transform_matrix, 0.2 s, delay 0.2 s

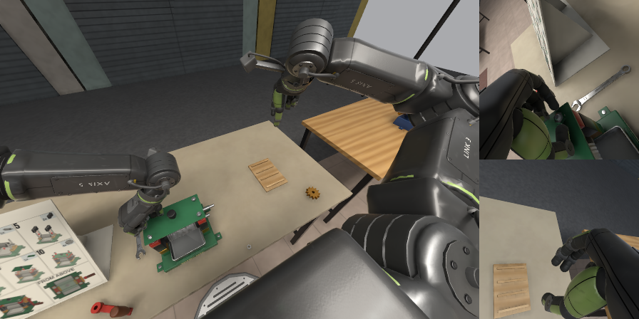R 414 -336 1156, 1 1 -100, 82 -57 1, 38, tips 15 21 124, 23 74 125, 6 73 125, -10 40 66, -21 39 59. L 385 109 956, 0 0 -100, -6 -100 0, 11, tips 17 -28 106, 17 -66 108, 6 -43 74, -10 -41 65, -21 -39 60. Base. Head -28 47. Camera 93 -40 1422, 60 -32 -73, -47 -88 0
right matrix: 0.572 0.820 0.011 0.414 0.820 -0.572 0.006 -0.336 0.011 0.006 -1.000 1.156; gripper: 0.038; thumb: 0.015 0.021 0.124; index: 0.023 0.074 0.125; middle: 0.006 0.073 0.125; ring: -0.010 0.040 0.066; little: -0.021 0.039 0.059
left matrix: 0.998 -0.056 0.002 0.385 -0.056 -0.998 0.000 0.109 0.002 -0.001 -1.000 0.956; gripper: 0.011; thumb: 0.017 -0.028 0.106; index: 0.017 -0.066 0.108; middle: 0.006 -0.043 0.074; ring: -0.010 -0.041 0.065; little: -0.021 -0.039 0.060
base: 0.000 0.000 0.000
head: -0.488 0.820

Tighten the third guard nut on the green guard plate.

right matrix: 0.572 0.820 0.010 0.415 0.820 -0.572 0.006 -0.335 0.011 0.005 -1.000 1.156; middle: 0.006 0.074 0.125; little: -0.021 0.040 0.059
left matrix: 0.647 0.763 -0.003 0.385 0.763 -0.647 0.003 0.108 0.000 -0.005 -1.000 0.955; thumb: 0.018 -0.028 0.106
